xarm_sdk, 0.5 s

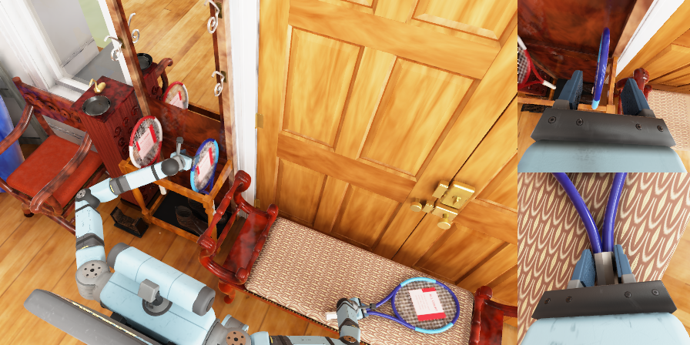R 555 -720 497, 36 -58 -73, -85 -53 0, 32. L 725 284 980, 83 0 -55, 0 -100 0, 63. Camera -158 -450 2440, 53 23 -82, 42 -91 2
right.set_servo_cartesian([555.1, -719.6, 496.9, 179.9, -42.9, -58.0])
right.set_gripper_position(293)
left.set_servo_cartesian([725.3, 284.0, 979.8, -179.9, -56.4, 0.1])
left.set_gripper_position(566)

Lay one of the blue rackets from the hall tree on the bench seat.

right.set_servo_cartesian([555.2, -719.7, 496.9, 179.6, -42.5, -57.9])
right.set_gripper_position(637)
left.set_servo_cartesian([725.2, 284.0, 979.9, -179.9, -56.4, 0.1])
